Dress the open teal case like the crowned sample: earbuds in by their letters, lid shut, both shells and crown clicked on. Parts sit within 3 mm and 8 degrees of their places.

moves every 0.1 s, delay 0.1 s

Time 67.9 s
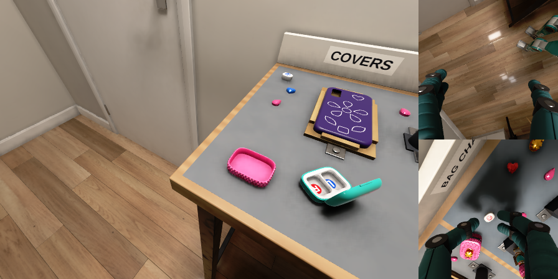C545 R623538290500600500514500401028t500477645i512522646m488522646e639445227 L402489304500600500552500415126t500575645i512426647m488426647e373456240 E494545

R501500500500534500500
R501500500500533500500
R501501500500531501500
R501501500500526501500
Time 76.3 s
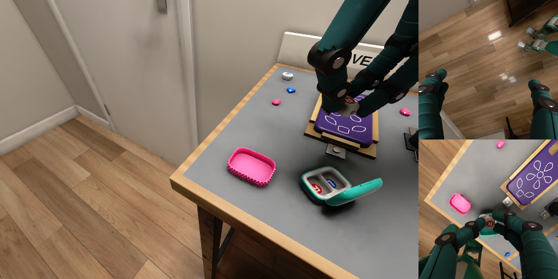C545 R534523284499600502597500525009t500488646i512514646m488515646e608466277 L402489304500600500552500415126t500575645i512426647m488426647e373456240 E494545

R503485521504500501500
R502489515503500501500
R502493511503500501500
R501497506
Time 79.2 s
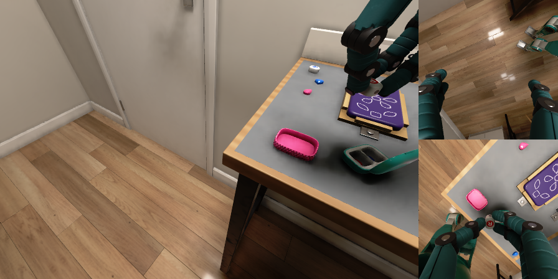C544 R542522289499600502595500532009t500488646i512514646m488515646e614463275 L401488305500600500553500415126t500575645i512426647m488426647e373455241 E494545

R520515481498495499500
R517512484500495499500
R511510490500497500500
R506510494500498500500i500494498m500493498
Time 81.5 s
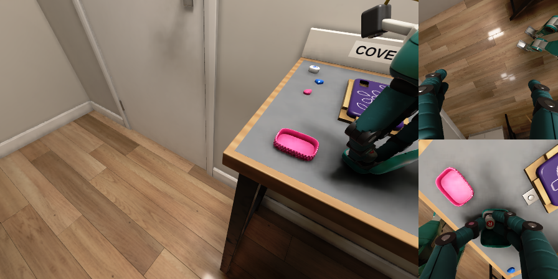C544 R548540284500600499592500538009t500488646i512514646m488515647e620472268 L401488305500600500553500415126t500575645i512426647m488426647e373455241 E494545

R500504500
hold
hold
hold
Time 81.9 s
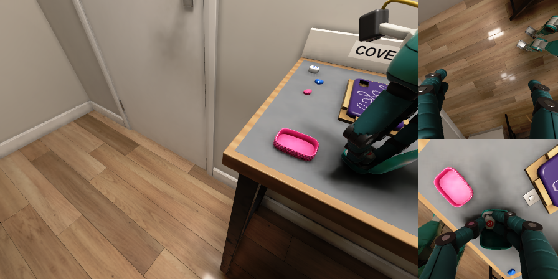C544 R548541284500600499592500538009t500488646i512514646m488514646e620472268 L401488305500600500553500415126t500575645i512426647m488426647e373455241 E494545

R500501499t500504499i500497499m500497499
R500500499t500501500i500500501m500500501
Rt500499500i500502500m500502500
R501500500t500498500i500503500m500503500
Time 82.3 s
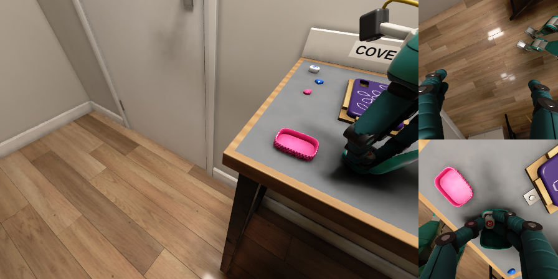C544 R548541284500600499592500538011t500487646i512514647m488515647e620472268 L401488305500600500553500415126t500575645i512426647m488426647e373455241 E494545

Rt500497499i500504499m500504499
Ri500503500m500503500
Rt500496499i500501500
Rt500497500i500499500m500499500
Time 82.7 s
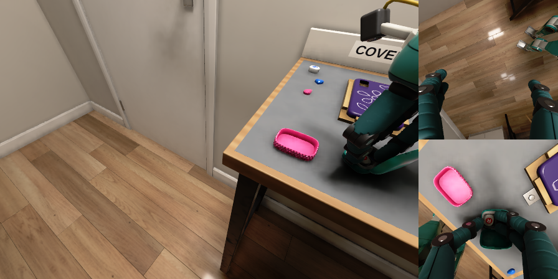C544 R548541284500600499592500538017t500484645i512518646m488518646e620472268 L401488305500600500553500415126t500575645i512426647m488426647e373455241 E494545

Ri500499500
Rm500499500
R500499499t500504500i500497500m500497500
Rt500505500i500496500m500496500
Rt500505500m500496500
Rt500505500i500496500m500496500
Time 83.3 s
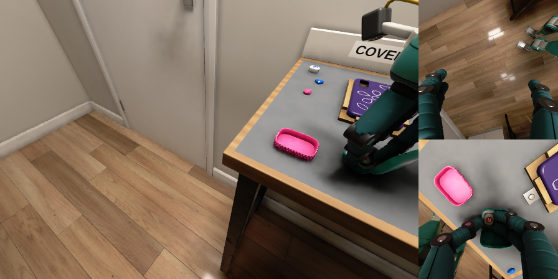C544 R548541283500600499592500538014t500484645i512515646m488516646e620472268 L401488305500600500553500415126t500575645i512426647m488426647e373455241 E494545

Ri500496500m500496500
Rt500501500i500500501m500499500
Rt500504498i500498499m500497499
Rt500501500i500499500m500499500
Rt500504499i500497499m500498499
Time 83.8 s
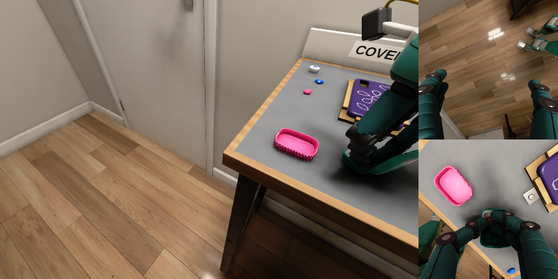C544 R548541284500600499592500538003t500490645i512511646m488511646e620472268 L401488305500600500553500415126t500575645i512426647m488426647e373455241 E494545

hold
Rm500498499
Rt500497501i500500501m500500501
hold
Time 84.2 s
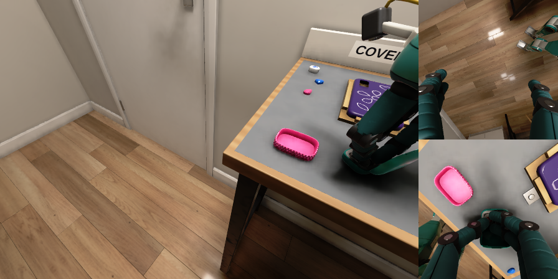C544 R548541284500600499592500538000t500493644i512509646m488509645e620472268 L401488305500600500553500415126t500575645i512426647m488426647e373455241 E494545

hold
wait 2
R500501500
R500502500
hold
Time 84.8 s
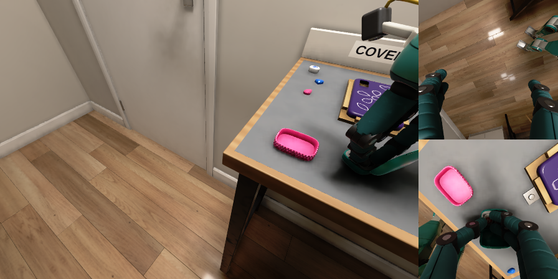C544 R548541284500600499592500538003t500490645i512510647m488510646e620472268 L401488305500600500553500415126t500575645i512426647m488426647e373455241 E494545

hold
R500502500
hold
R500502500500498500500
R500502500500495500500
R501502499500493500500
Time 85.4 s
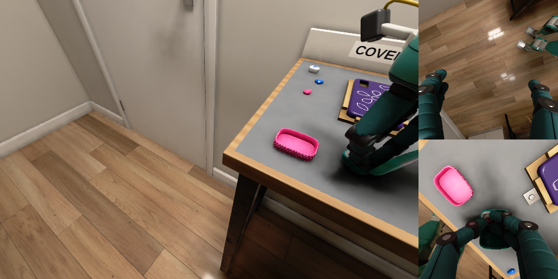C544 R548541284500600500592500539003t500489645i512509647m488510646e620472268 L401488305500600500553500415126t500575645i512426647m488426647e373455241 E494545

R501502499500493500500
R500502500500493500500
R500502500500494500500
R500502500500495500500m500500501
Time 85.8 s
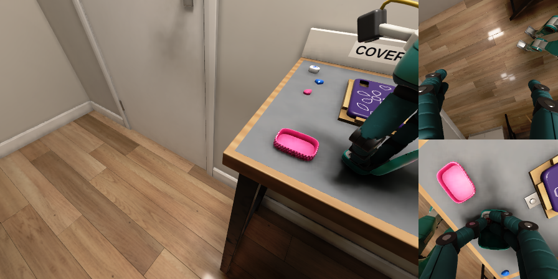C544 R549541284500600500588500548003t500490645i512509647m488509646e621472268 L401488305500600500553500415126t500575645i512426647m488426647e373455241 E494545

R501502499500496500500t500499501
hold
hold
hold
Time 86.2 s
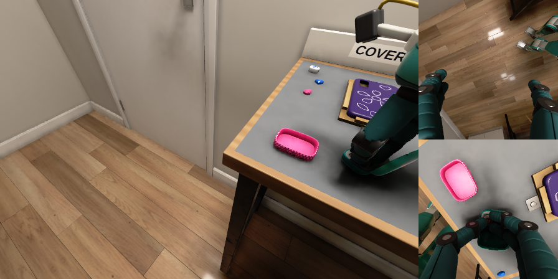C544 R548541284499600500585501553002t500490646i512509647m488509647e621472268 L401488305500600500553500415126t500575645i512426647m488426647e373455241 E494545

R500499500t500497500i500502500m500503500
R501496500t500495500i500504500m500505500
R501492500t500491500i500508500m500510500
R500488500t500497500i500504500m500504500
R499485500t500491500i500510500m500509500
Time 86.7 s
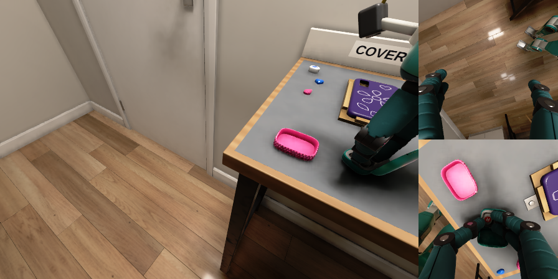C544 R549539283500600500585500553012t500485646i512513647m488514647e621471268 L401488305500600500553500415126t500575645i512426647m488426647e373455241 E494545

R500483500t500488500i500513500m500512500
R500484500
R500487500
R500491500
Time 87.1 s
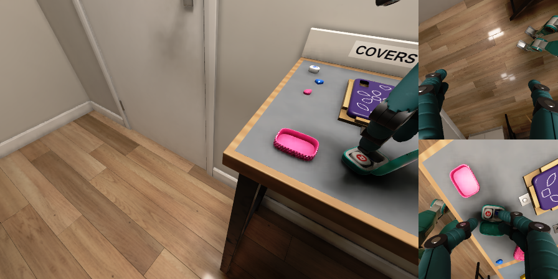C544 R549533284500600500585500553035t500473646i512525647m488525647e621467268 L401488305500600500553500415126t500575645i512426647m488426647e373455241 E494545

R500494500
hold
R500499500
hold
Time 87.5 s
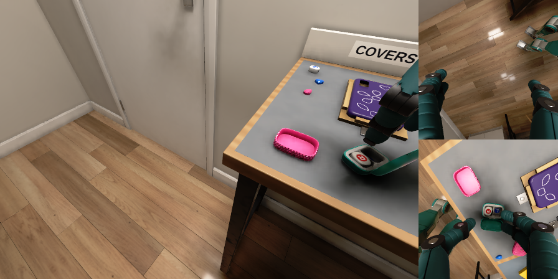C544 R549530284500600500585500553040t500471646i512528647m488528647e621465268 L401488305500600500553500415126t500575645i512426647m488426647e373455241 E494545

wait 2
Rt500493502i500507502m500507502
Rt500480504i500521504m500521504
Rt500467503i500536502m500536502
Rt500464498i500536498m500536498
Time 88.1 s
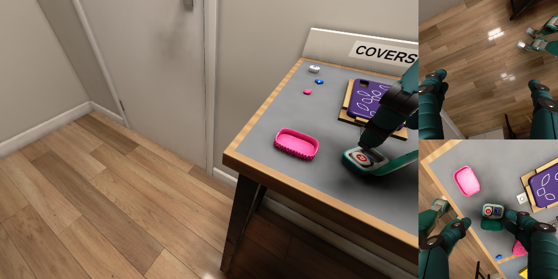C544 R549530284500600500585500553067t500458649i512541650m488541650e621465268 L401488305500600500553500415126t500575645i512426647m488426647e373455241 E494545

Ri500526496m500526496
Rt500486496
Rt500494498
hold
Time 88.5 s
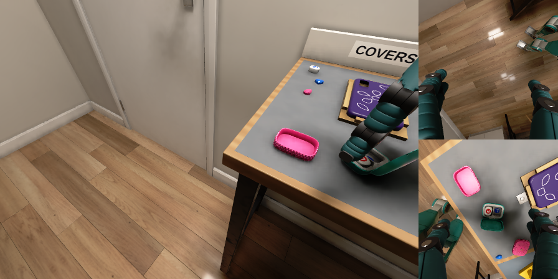C544 R549530284500600500585500553126t500427646i512573647m488573647e621465268 L401488305500600500553500415126t500575645i512426647m488426647e373455241 E494545

hold
R500499500500508500500t500504500i500496500m500496500
R500497500500516500500t500512500i500488500m500488500
R500497499500522500500t500512499
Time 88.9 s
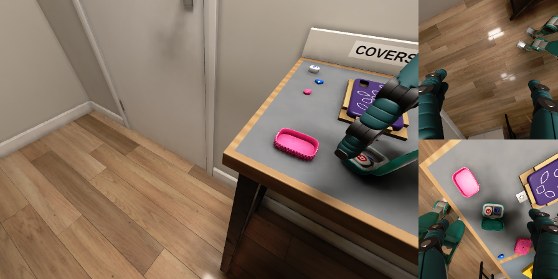C544 R549529284500600500589500546126t500428646i512571647m488571647e621465268 L401488305500600500553500415126t500575645i512426647m488426647e373455241 E494545

R500497500500526500500t500510499i500490499m500491499
R501497500500529500500t500507500i500490499m500491499
R501497500499532500500t500506500i500490499m500490499
R500497500499536500500t500505500i500489500m500489500
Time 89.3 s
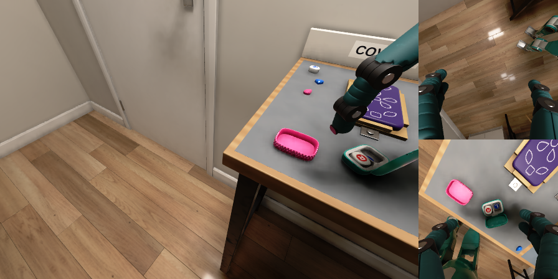C544 R549528283500600500600500508098t500441646i512556647m488557647e621465268 L401488305500600500553500415126t500575645i512426647m488426647e373455241 E494545

R500497500500539500500t500506500i500488498m500488499e500496500
R500497500500541500500t500507500i500487493m500488494
R500498500500542501500t500508500i500487488m500488489
R500500500499544501500t500509499i500488487m500487486
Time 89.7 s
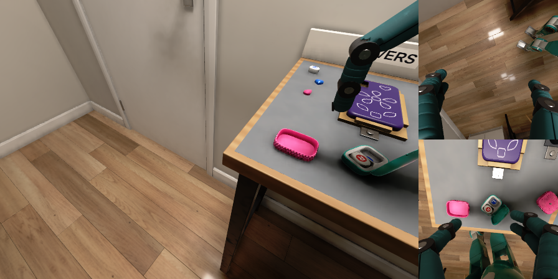C544 R549527284500600500587500451074t500449646i512540642m488541643e621464268 L401488305500600500553500415126t500575645i512426647m488426647e373455241 E494545

R501500500499545500500t500509495i500489491m500489490
R500500499499546500500t500509491i500490495m500490494
R500500500500546500500t500509488i500491498m500491498
R500500500500546500500t500511488m500494499
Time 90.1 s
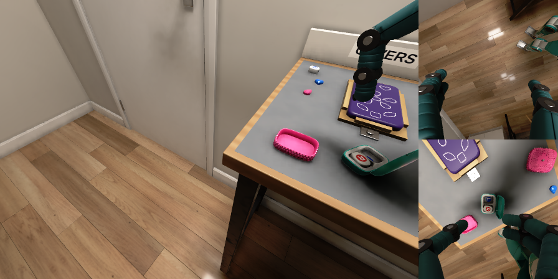C544 R549527283500600500538500408048t500461639i512526631m488527631e622465267 L401488305500600500553500415126t500575645i512426647m488426647e373455241 E494545

R500500500500545500500t500509493i500495500m500495500e500498500
R501500500499544500500t500507497m500496500
R501500500499544500500t500506499
R500500500499542500500t500505500
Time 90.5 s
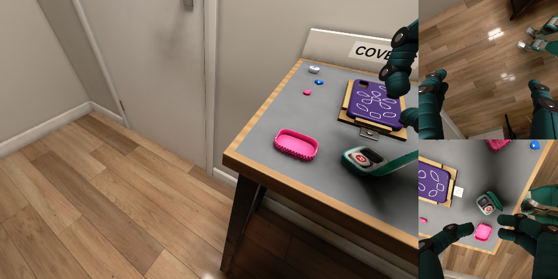C544 R549527283500600500473500404032t500472630i512520631m488521631e622465267 L401488305500600500553500415126t500575645i512426647m488426647e373455241 E494545

R500500500500540500500
R500500500500537500500t500504499i500498499m500499499
R500500500500534500500t500501500i500499500m500499500
R500500500500531501500t500502499i500498499m500498499
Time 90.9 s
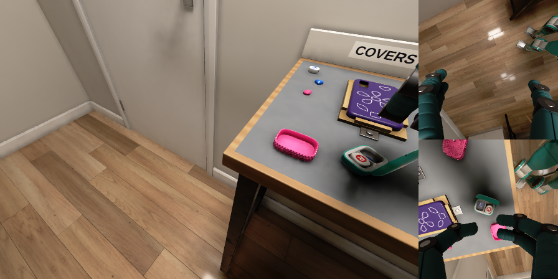C544 R549527283500600500425500434025t500477629i512519630m488519630e622467267 L401488305500600500553500415126t500575645i512426647m488426647e373455241 E494545

R501500500500528501500t500502501i500501501m500500501
R501500500500524500500t500502500
R500500500500519500500
R500503500499511500500
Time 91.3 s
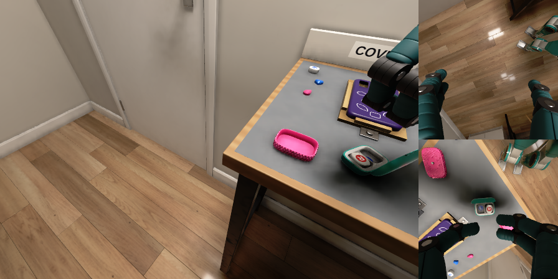C544 R549527283500600500405500468023t500479629i512519631m488519631e622467267 L401488305500600500553500415126t500575645i512426647m488426647e373455241 E494545

R500505500500504500500
R500508500
R500509500500500500500e500502501
R500511500e500503501
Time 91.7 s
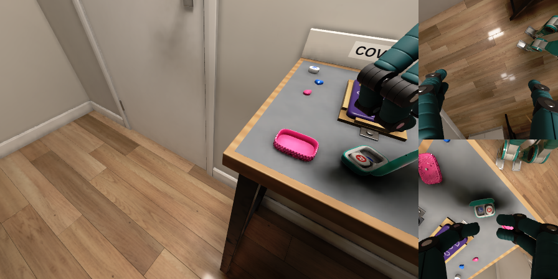C544 R549530283500600500403500475023t500479629i512520631m488519631e622468267 L401488305500600500553500415126t500575645i512426647m488426647e373455241 E494545

R500513500e500505500
R500512500
R500512500
R500510500
